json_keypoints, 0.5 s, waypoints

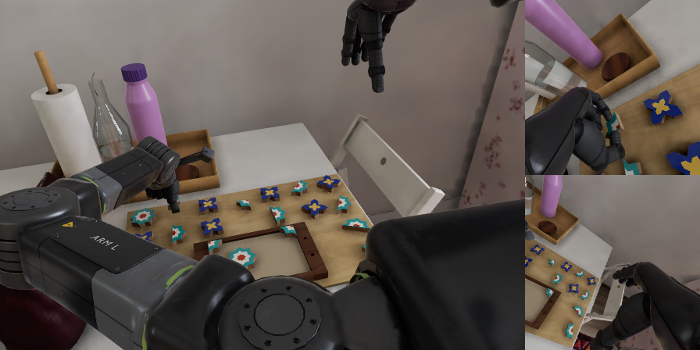R 437 22 409, 0 0 -100, 100 0 0, 96, tips 15 -12 123, 21 106 124, 4 106 125, -13 107 122, -28 104 102. L 643 381 44, 0 0 -100, -98 -20 0, 8, tips 18 -30 106, 18 -63 108, 6 -44 66, -10 -40 59, -21 -40 54. Base. Camera -105 247 621, 82 -9 -57, -15 -99 -6
{"right": {"points": [437.1, 22.2, 528.8, 378.9, 21.9, 408.9, 494.9, 21.9, 408.7], "thumb": [14.9, -12.1, 123.1], "index": [21.1, 105.6, 124.2], "middle": [4.0, 106.3, 125.3], "ring": [-12.5, 106.7, 121.6], "little": [-28.1, 104.4, 102.2]}, "left": {"points": [643.2, 380.8, 164.1, 628.9, 378.0, 44.2, 656.5, 383.7, 44.0], "thumb": [18.3, -30.2, 106.3], "index": [17.9, -62.9, 107.7], "middle": [6.5, -43.8, 65.9], "ring": [-9.9, -40.1, 59.3], "little": [-21.3, -39.7, 53.9]}, "base": [0.0, 0.0, 0.000]}

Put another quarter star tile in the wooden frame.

{"right": {"points": [436.8, 22.5, 528.8, 378.7, 22.1, 408.8, 494.7, 22.1, 408.8]}, "left": {"points": [588.2, 359.8, 173.9, 578.2, 362.0, 53.9, 597.8, 358.2, 53.9], "thumb": [18.3, -34.7, 104.0], "index": [18.8, -57.2, 105.3], "middle": [6.5, -44.8, 62.4], "ring": [-9.9, -42.0, 56.5], "little": [-21.3, -40.7, 51.9]}}
